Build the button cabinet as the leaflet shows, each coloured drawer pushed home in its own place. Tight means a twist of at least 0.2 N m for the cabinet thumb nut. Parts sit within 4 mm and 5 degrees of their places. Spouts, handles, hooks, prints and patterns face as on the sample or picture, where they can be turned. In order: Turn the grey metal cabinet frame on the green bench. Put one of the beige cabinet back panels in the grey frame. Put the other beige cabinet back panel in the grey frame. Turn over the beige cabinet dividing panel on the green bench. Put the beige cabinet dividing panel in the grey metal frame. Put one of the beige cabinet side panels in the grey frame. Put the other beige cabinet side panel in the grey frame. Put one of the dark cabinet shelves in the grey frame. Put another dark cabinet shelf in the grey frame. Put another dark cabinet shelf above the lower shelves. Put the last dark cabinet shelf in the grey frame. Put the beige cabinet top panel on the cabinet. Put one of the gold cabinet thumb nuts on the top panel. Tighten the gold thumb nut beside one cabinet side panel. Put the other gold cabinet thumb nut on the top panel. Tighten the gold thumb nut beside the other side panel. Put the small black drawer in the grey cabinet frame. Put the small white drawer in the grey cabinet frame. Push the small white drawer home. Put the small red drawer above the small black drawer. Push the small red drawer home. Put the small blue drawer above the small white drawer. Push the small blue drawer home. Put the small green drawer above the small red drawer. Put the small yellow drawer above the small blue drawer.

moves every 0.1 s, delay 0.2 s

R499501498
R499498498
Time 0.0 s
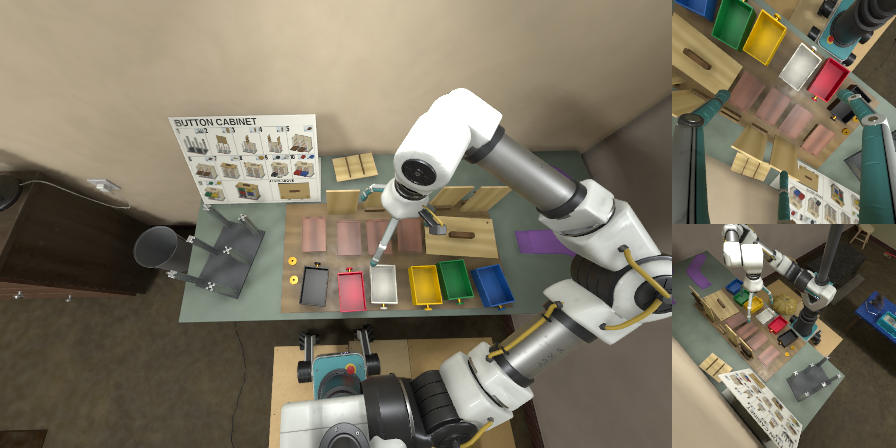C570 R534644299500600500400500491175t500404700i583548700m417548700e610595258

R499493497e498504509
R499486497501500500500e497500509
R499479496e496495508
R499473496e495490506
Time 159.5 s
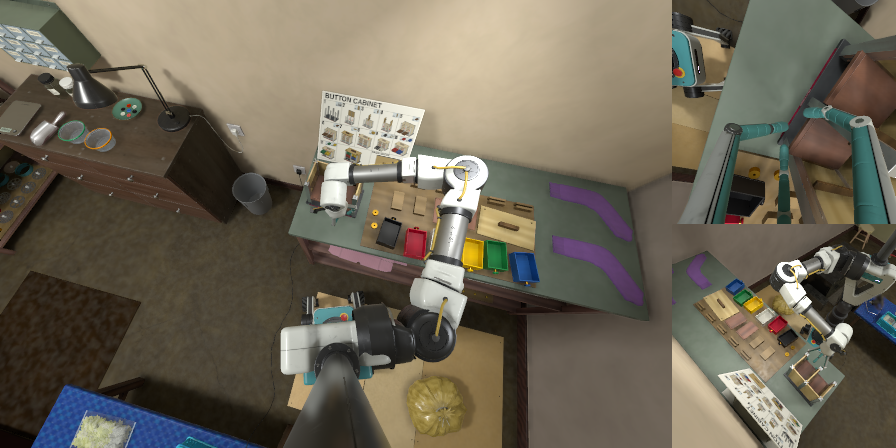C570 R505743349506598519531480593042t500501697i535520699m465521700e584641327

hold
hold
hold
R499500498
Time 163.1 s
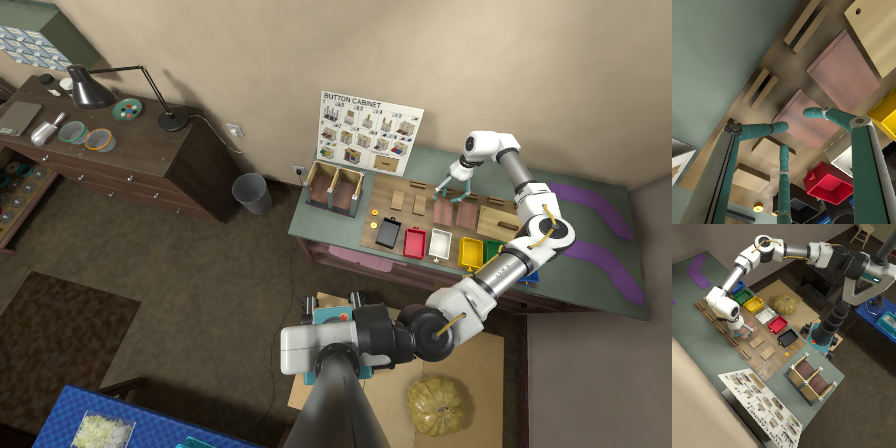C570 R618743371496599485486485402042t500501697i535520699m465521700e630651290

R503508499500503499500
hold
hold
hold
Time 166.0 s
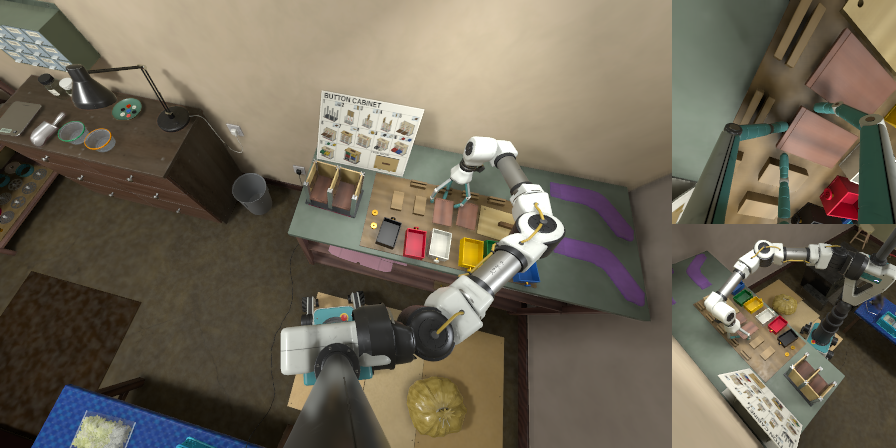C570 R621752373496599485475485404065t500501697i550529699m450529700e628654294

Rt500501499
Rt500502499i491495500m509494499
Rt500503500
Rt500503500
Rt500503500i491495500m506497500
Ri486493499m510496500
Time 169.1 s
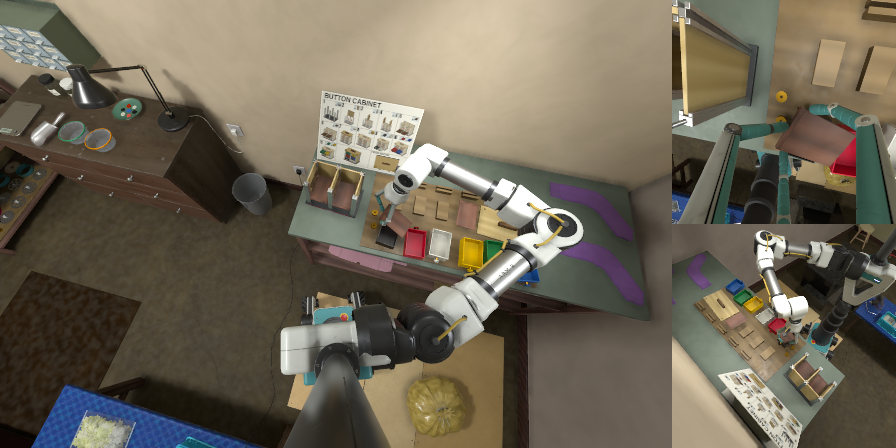C570 R545727346488599505584513447055t500501697i544524700m457524700e629644292

R430497451514453498500e467491537
R430497451515453497500e458487542
R430496452515453497500e449484544
R429497456516453496500
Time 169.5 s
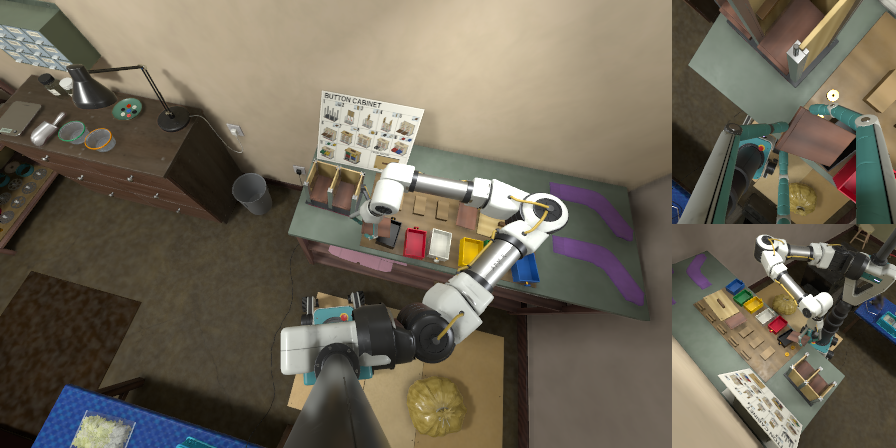C570 R523726332484598514599516499055t500501697i544524700m457524700e621642301

R430497462516453494500
R430496475517454493500
R430496489517454492500e425485534
R431496509517456492500e432488525
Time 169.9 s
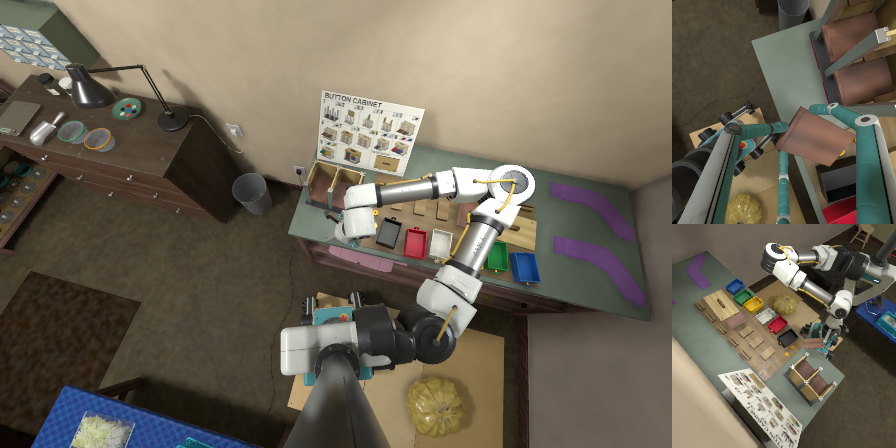C570 R501724319481596522586506550055t500501697i544524700m457524700e602634316

R435497525516458492500
R449500533514467493500
R465502534510476495500
R481504525507486497500
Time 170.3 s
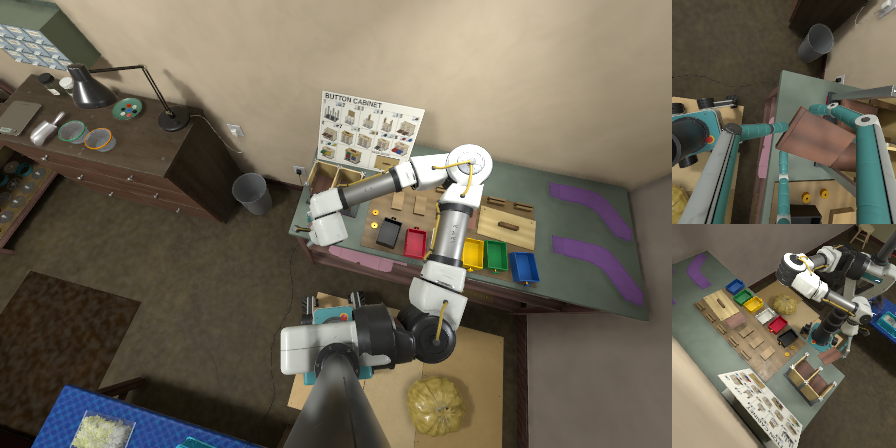C570 R480724324477593529553487584055t500501697i544524700m457524700e579630327

R492504516
R497504508
R499502503501499500500
hold
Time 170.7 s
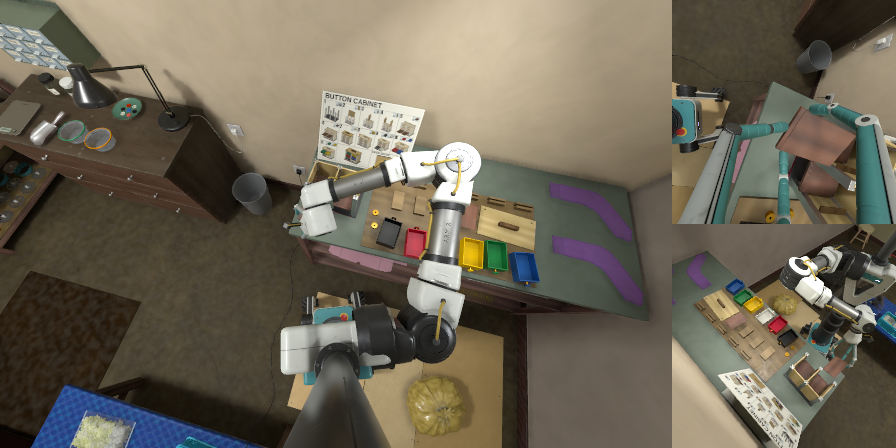C570 R474724332476592532538479590055t500501697i544524700m457524700e573630328

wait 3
R499501498
hold
hold
R501502502499499500500
R503503507498499500500
R504503512
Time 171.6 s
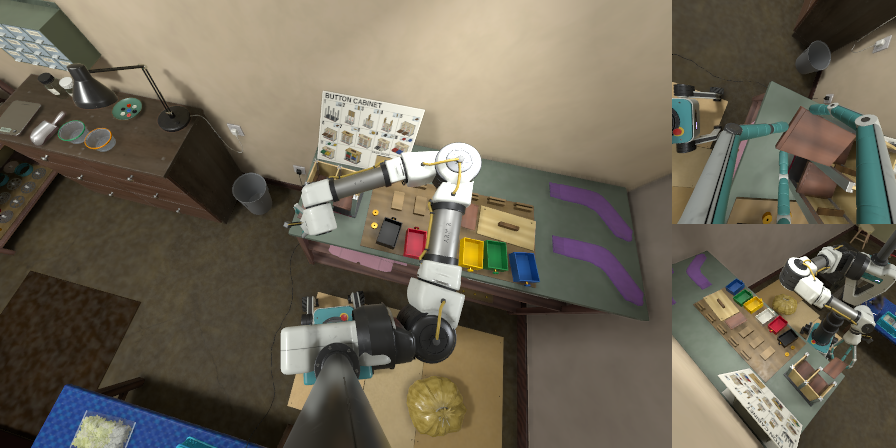C570 R474725333475591532537479590055t500501697i544524700m457524700e573630328

R504502516498500497500
R503503519497500491500
R503504521495500485500
R502505523494500481500
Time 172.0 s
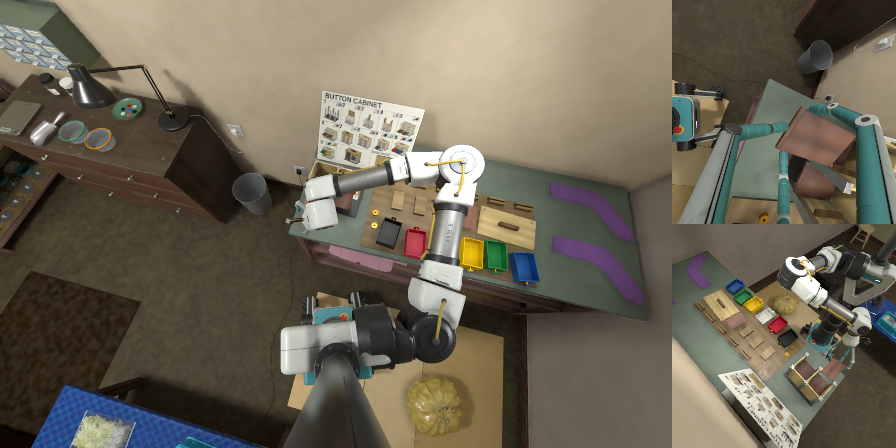C570 R475725336476592530537480591055t500501697i544524700m457524700e576632328

R501506524494500480500
R503506527494500481500
R505506529495500485500e472505505
R508505530497500490500e485506503
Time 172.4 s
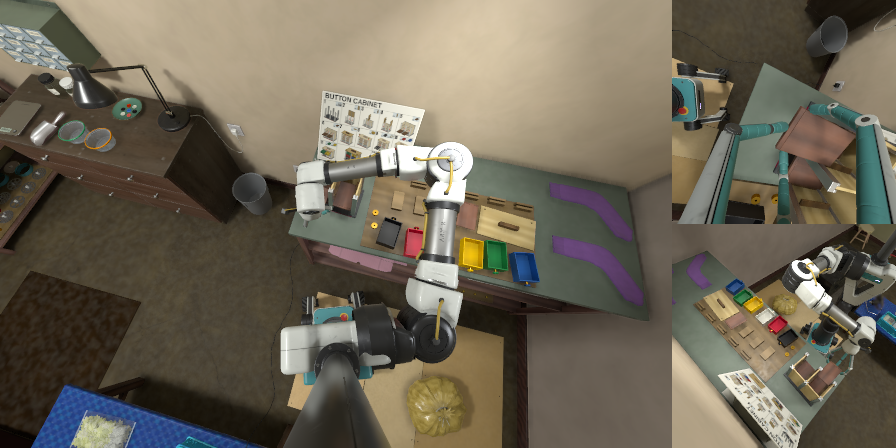C570 R477727343493597524533479592055t500501697i544524700m457524700e568631329

R508504529e495510503
R507504522e499512503
R504503514e502509502
R502503506e500508502
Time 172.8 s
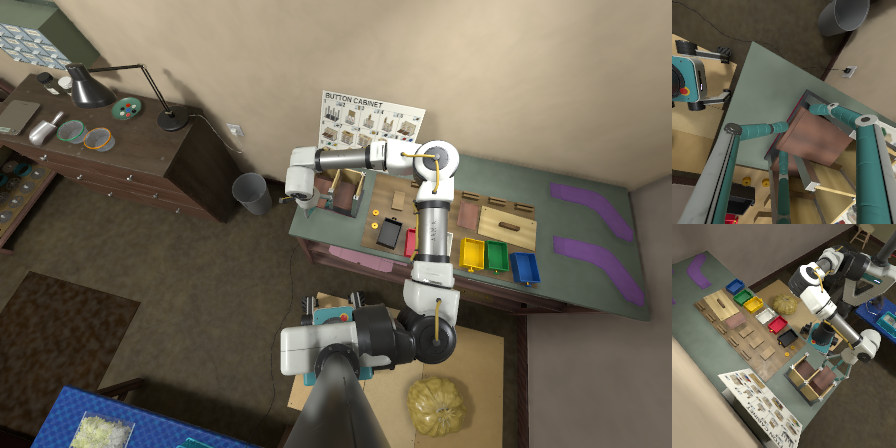C570 R481728352506598520530479593055t500501697i544524700m457524700e562630330

hold
hold
hold
hold
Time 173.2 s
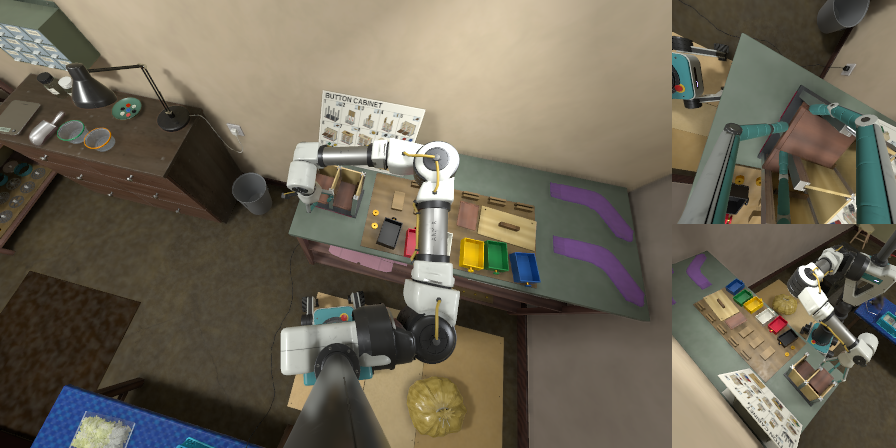C570 R482729356506598520530479593055t500501697i544524700m457524700e563631330

Rt500499500i507504500m493504500
Ri513507500m487507500
Ri516509499m484509499
Ri506504499m494504499
